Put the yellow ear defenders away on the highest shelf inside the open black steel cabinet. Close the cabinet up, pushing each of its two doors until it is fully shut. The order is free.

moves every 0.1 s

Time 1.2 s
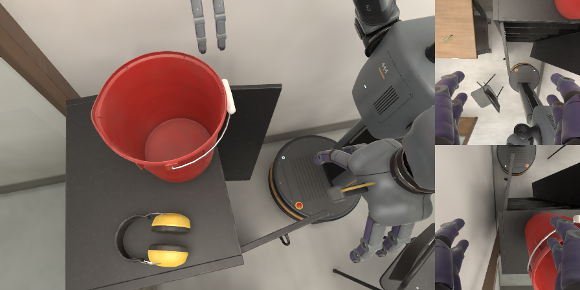C566 R492620385500600500520500402151t522413676i522587676m478587676r478413676e585605408 L559623276500600500480500598151t522588676i522412676m478412676r478588676e654603269

Lt500499500i500501500m500501500r500499500
L497502500500500502500t500495500i500505500m500505500r500495500
L492506499499501505500i500505500m500505500r500495500
L486512497498503509500t500496500i500505500m500505500r500495500
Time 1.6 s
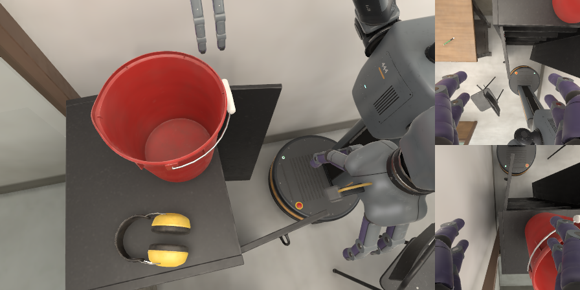C566 R492620385500600500520500402151t522413676i522587676m478587676r478413676e585605408 L556625275495600499481500598146t522583676i522417676m478417676r478583676e655603268

L481517495497503513500t500498501i500504501m500504501r500496501
L478519494497503516500t500491502i500514503m500514503r500486503
L475521494497504517500t500499501i500503501m500503501r500497501
L474522494498504518500t500494501i500511502m500511502r500489502
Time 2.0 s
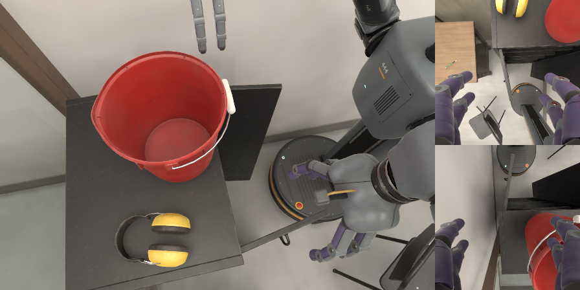C566 R492620385500600500520500402151t522413676i522587676m478587676r478413676e585605408 L546632273475597496485501599132t522577678i522426678m478426678r478574678e660608262

L474522494498504518500t500503498i500493498m500493498r500507498
L474522494498504518500t500503498
L474522494498504518500
L474522494499503518500
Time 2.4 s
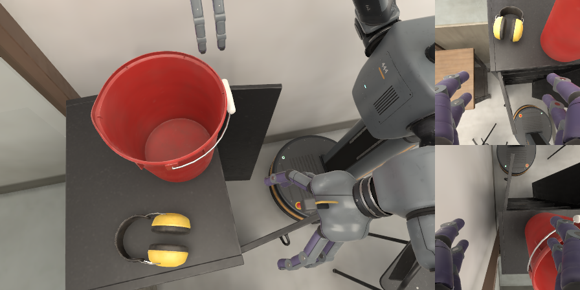C566 R492620385500600500520500402151t522413676i522587676m478587676r478413676e585605408 L532643270448585495492501600141t522581676i522420676m478420676r478580676e665618254

L474522494499503519500
L474523494499504518500
L473522494499504518500
L473523494499503517500
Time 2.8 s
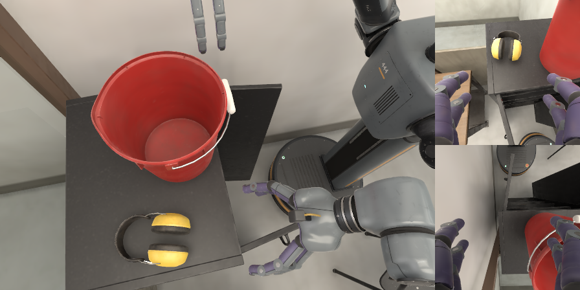C566 R493620385500600500520500402151t522413676i522587676m478587676r478413676e585605408 L520652267428569497497500600142t522581676i522420676m478420676r478580676e668630246

L473523494500503517500
L474522495500503517500
L475521495500503516500
L475519495500503515500
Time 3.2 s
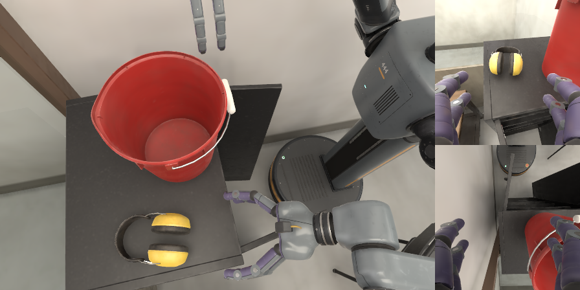C566 R492620385500600500520500402151t522413676i522587676m478587676r478413676e585605408 L508660265414550501501500600142t522581676i522420676m478420676r478580676e667642240

L475520496500503514500
L476518496500502513500
R500500501 L477517496501502511500
L480514497501502510500
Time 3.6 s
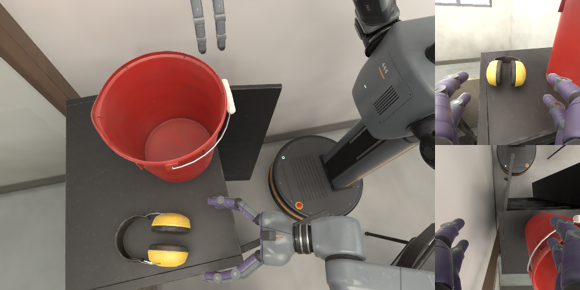C566 R492620385500600500520500402151t522413676i522587676m478587676r478413676e585605408 L498667264407536504504500600142t522581676i522420676m478420676r478580676e663646238

L482512498500501508500
L486509498500501506500
L489506499
L493503499
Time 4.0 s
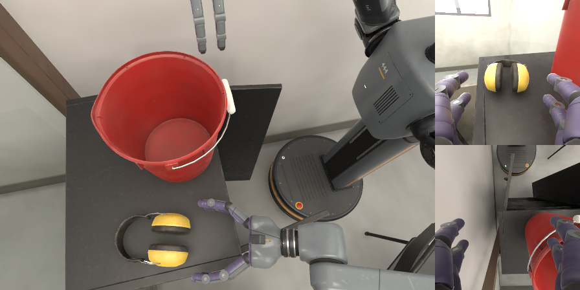C566 R492620385500600500520500402151t522413676i522587676m478587676r478413676e585605408 L491671263404528506506500600142t522581676i522420676m478420676r478580676e659644238

L497501500500500501500
hold
hold
L500500500
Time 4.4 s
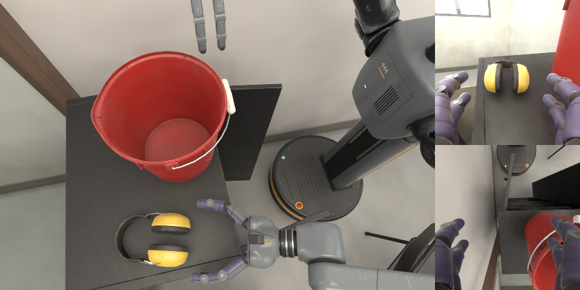C566 R493620385500600500520500402151t522413676i522587676m478587676r478413676e585605408 L491671263404527506506500600142t522581676i522420676m478420676r478580676e658644239

L495502500
L489504500
L481508501
L475510502
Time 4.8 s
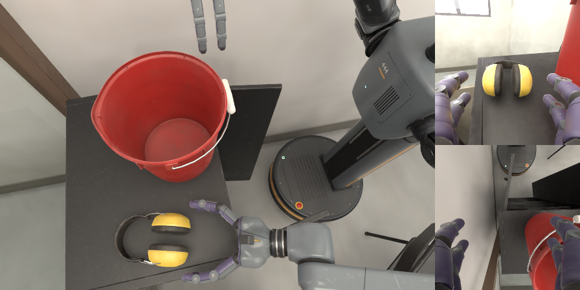C566 R493620385500600500520500402151t522413676i522587676m478587676r478413676e585605408 L485673263404528506506500600142t522581676i522420676m478420676r478580676e653640240

L472511502
L472511502
L475510502
L480507501
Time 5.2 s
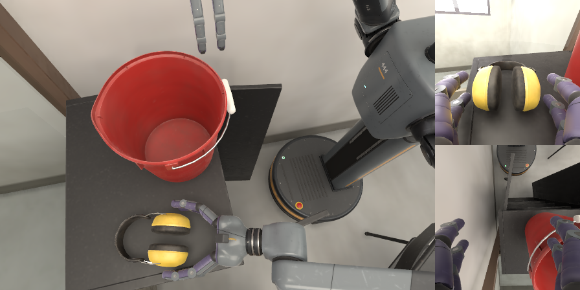C566 R492620385500600500520500402151t522413676i522587676m478587676r478413676e585605408 L473678264404528506506500600142t522581676i522420676m478420676r478580676e640637243

L486504500
L491502500
L496501500
hold
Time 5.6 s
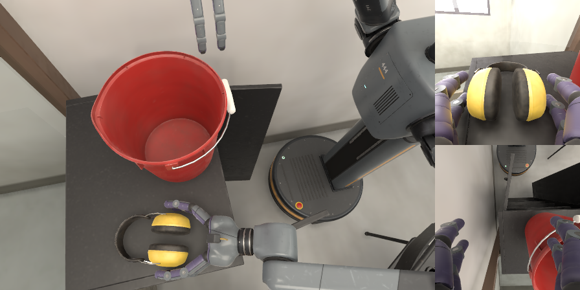C566 R492620385500600500520500402151t522413676i522587676m478587676r478413676e585605408 L470679264404528506506500600142t522581676i522420676m478420676r478580676e635638244

hold
hold
L500500500t500493501i500503500m500503500r500496500
L499500500t500485501i500511500m500511500r500489500
L498500500t500487500i500511500m500511500r500489500
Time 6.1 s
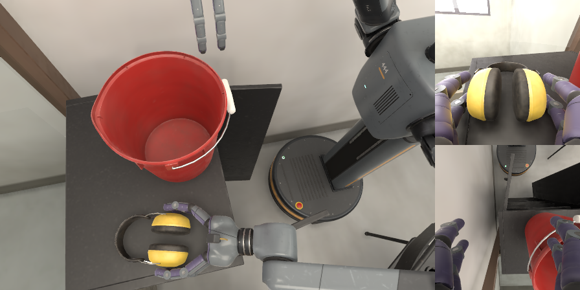C566 R492620385500600500520500402151t522413676i522587676m478587676r478413676e585605408 L469679264404528506506500600124t522570677i522427676m478427676r478573676e635637244

Li500511500m500511500r500489500
L499499501t500499500i500511500m500498500r500490500
L499499500t500500502i500511502m500513502r500488502
L499499500t500489502i500525501m500530501r500473501
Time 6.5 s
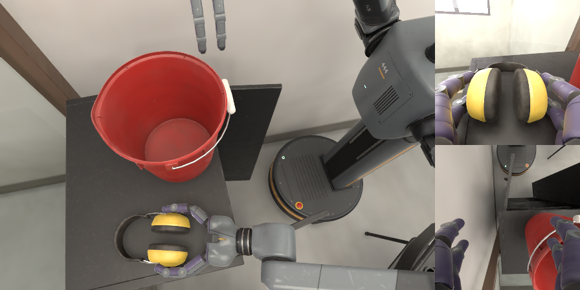C566 R492620385500600500520500402151t522413676i522587676m478587676r478413676e585605408 L469679264404528506506500600115t522568677i522434677m478431677r478570676e634638244

L499498500t500480501i500538499m500542499r500460499
L502490500t500479501m500537499r500458499
L505483500i500534499
L508482500
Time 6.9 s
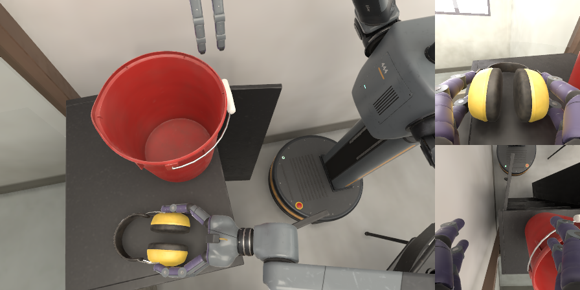C566 R492620385500600500520500402151t522413676i522587676m478587676r478413676e585605408 L469676264404528506506500600112t523567678i522436677m478433677r478570676e636639243

L510485501r500458499
L507491501
hold
hold
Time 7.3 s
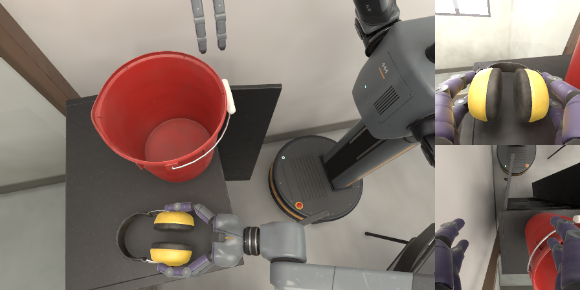C566 R493620385500600500520500402151t522413676i522587676m478587676r478413676e585605408 L472672264404528506506500600112t523567678i522436677m478433677r478570676e639639243

hold
L512497502499501499500
L525495504497503498500
L536493506497504497500
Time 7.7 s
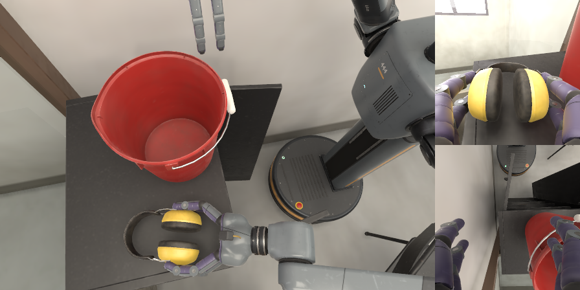C566 R492620385500600500520500402151t522413676i522587676m478587676r478413676e585605408 L479672265405530507508503600112t523567678i522436677m478433677r478570676e644641241

L542493507497505496500
L545492510496506495500
L547494512496507495500
L546494515497507496500
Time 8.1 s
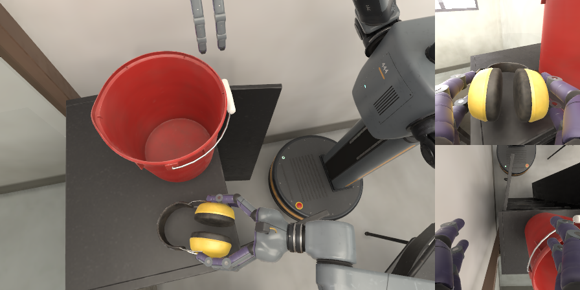C566 R493620385500600500521500402151t522413676i522587676m478587676r478413676e585605408 L496669269407536513516507598112t523567678i522436677m478433677r478570676e660655235

L544495516497507496500
L543496517498508497500
L543497519498508498500e516556502
L543498523499509498500
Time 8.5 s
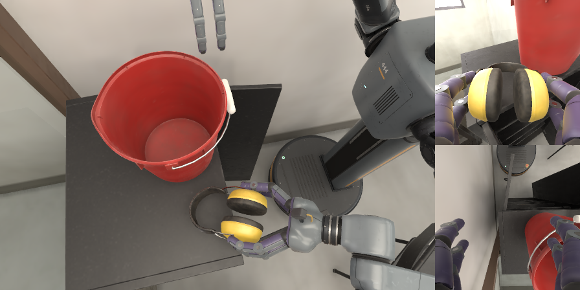C566 R492620385500600500520500402151t522413676i522587676m478587676r478413676e585605408 L517667277411540522528510595112t523567678i522436677m478433677r478570676e669680234

L544500526500510498500
L544501531502511500500
L542503535503512501500
L538507537505513502500
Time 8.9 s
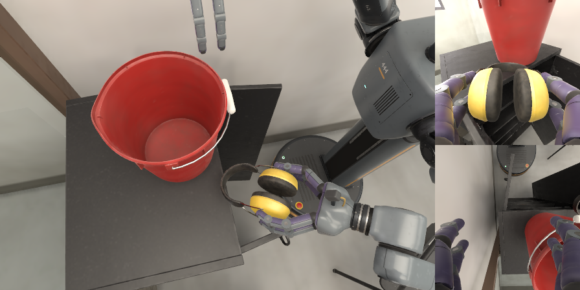C566 R493620385500600500520500402151t522413676i522587676m478587676r478413676e585605408 L536668291415538537543508590112t523567678i522436677m478433677r478570676e674702240

L534511540507513502500e514540520
L530516542508513503500
L528520542509513503500
L526525541511512503500
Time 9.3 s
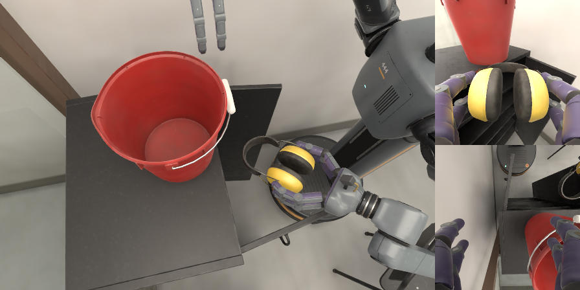C566 R492620385500600500520500402151t522413676i522587676m478587676r478413676e585605408 L549676309422528556559500581112t523567678i522436677m478433677r478570676e681720251

L523529539511511504500
L520534537511510503500
L518538534510509503500
L513541532509506503500e531521548
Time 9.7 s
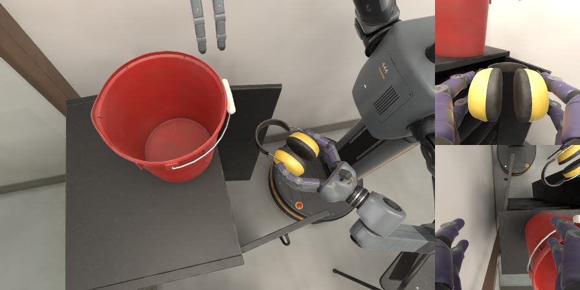C566 R492620385500600500520500402151t522413676i522587676m478587676r478413676e585605408 L557689323429515568568492573112t523567678i522436677m478433677r478570676e692737272

L507543531507503502500i501534499m501536499r501457499e529512544
L499545529504500501500e523507536
L493544528502497500500
L486539525499494499500
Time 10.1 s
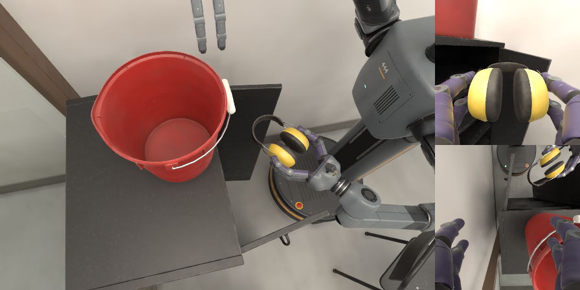C566 R493620385500600500520500402151t522413676i522587676m478587676r478413676e585605408 L556710338427508568567489573112t523567678i522436677m478433677r478569676e703741289

L482533521496492498500t499481500i501534498m501536499r501458498
L480525517495492498500i501534498m501536499r501458498
L480519513495492498500i501534498m501537499r501458498
L481515509496493498500i501534499m501537499r501458499e485509498
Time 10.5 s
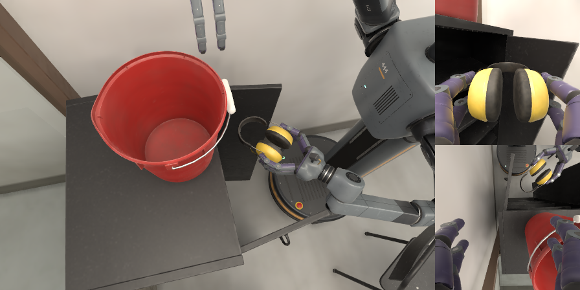C566 R492620385500600500520500402151t522413676i522587676m478587676r478413676e585605408 L547721345420514558558493581112t523567677i522436677m478433677r478569676e700743289

L481513507496493498500i501534499m501537499r501458499
L480510506496493498500i501534499m501536499r501457499
L479509504496493498500i501534499m501536499r501457499
L477509502496493497500i501534499m501537499r501457499
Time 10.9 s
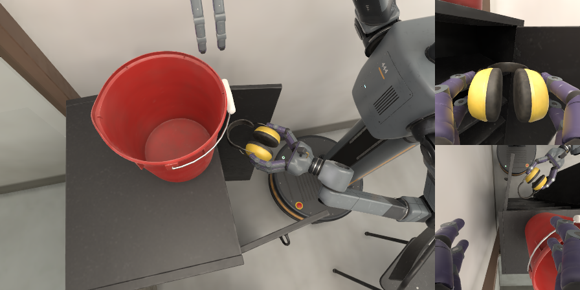C566 R492620385500600500520500402151t522413676i522587676m478587676r478413676e585605408 L538726348415519549549496587112t523567677i522436677m478433677r478569676e693749292

L474508501497493497500i501534499m501537499r501458499
L469508498497493497500i501534499m501537499r501458499e470518522
L464508496496492497500i501534499m501537499r501457499e465518525
L457507492497492498500i501534499m501537499r501457499e459517523
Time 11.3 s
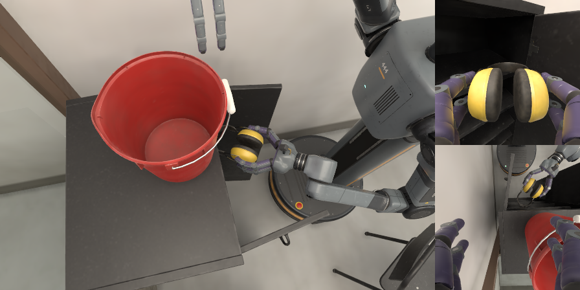C566 R492620385500600500520500402151t522413676i522587676m478587676r478413676e585605408 L525730347411524539540498592112t523567677i522436677m478433677r478569676e680756302

L451506487498492498500i501534499m501537499r501457499e454514520
L449505484498492498500i502534499m502537499r501457499e452510516
L449503482498492499500i502534499m502537499r502457499e453505512
L450502481499493499500i502534499m502537499r502457499e454502508
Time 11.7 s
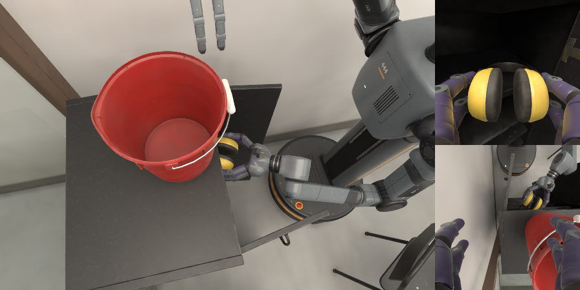C566 R492620385500600500520500402151t522413676i522587676m478587676r478413676e585605408 L500733340408527527528500596112t523567677i522436677m478433677r478569676e659761309

L450501481500494500500i502534499m502537499r502457499e454499506
L449501483500495500500i502534499m502537499r502457499e455497505
L449502485500496500500i502534499m502537499r502457499e456494504
L454503490500497500500i502534499m502537499r502457499e461492503
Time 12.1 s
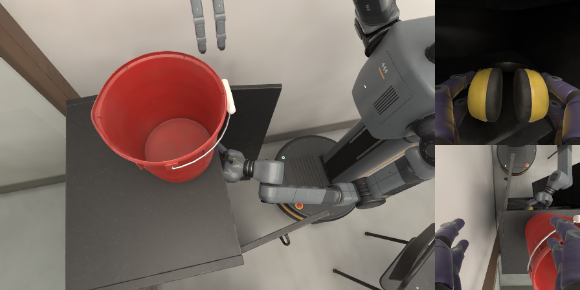C566 R492620385500600500520500402151t522413676i522587676m478587676r478413676e585605408 L478734333407528522523500597112t523567677i522436677m478433677r478569676e639759311

L461504494500497500500i502534499m502537499r502457499e468492503
L471505497i502534499m502537499r502457499e477494503
L479506499i502534499m502537499r502457499e485496502
L487507499i502534499m502537499r502457499
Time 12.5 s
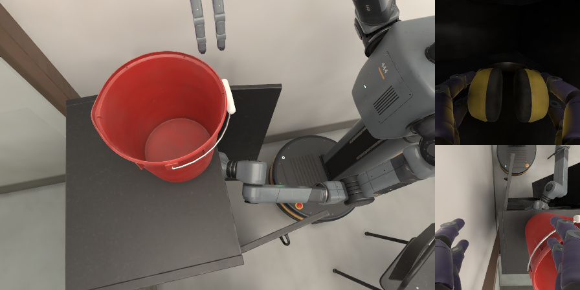C566 R492620385500600500520500402151t522413676i522587676m478587676r478413676e585605408 L467737333406528520521500598112t523567677i522436677m478433677r478569676e628757312

L492506499i502534499m502537499r502457499
L497504499i502534499m502537499r502457499
Li502534499m502537499r502457499
Li502534498m502537499r502457498
Li502534498m502537499r502457498
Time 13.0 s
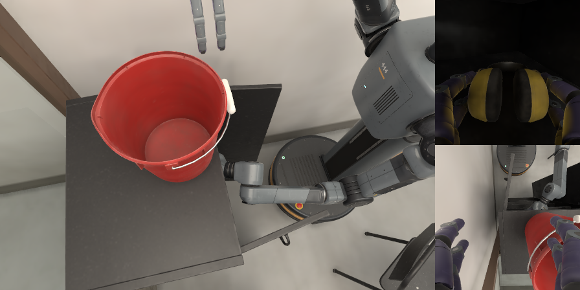C566 R492620385500600500520500402151t522413676i522587676m478587676r478413676e585605408 L465739333406528520521500598113t523568678i522435677m478433677r478570676e627756312

Lt499487502i501525500m501528501r501468501
Lt500495501i500509501m500509501r500489502
L501500500t500501500i500499500m500499500r500501500
L502500500t500502500i500498500m500498500r500502500
L502499500t500503500i500497500m500497500r500503500
L502499499t500504500i500496500m500497500r500503500
L503499499t500511499i500486500m500487500r500512500
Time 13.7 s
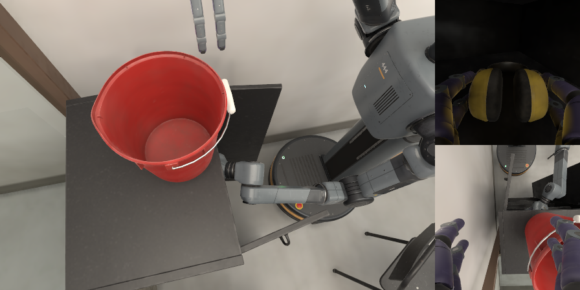C566 R492620385500600500520500402151t522413676i522587676m478587676r478413676e585605408 L465738333406528520521500598121t523571678i522432677m478429677r478574676e627756311

L508499498t499516499i500481500m500483500r500514500
L516497497i500485499m500487499
L530493497t499507499e524507500
L541490497t500503499e533508500
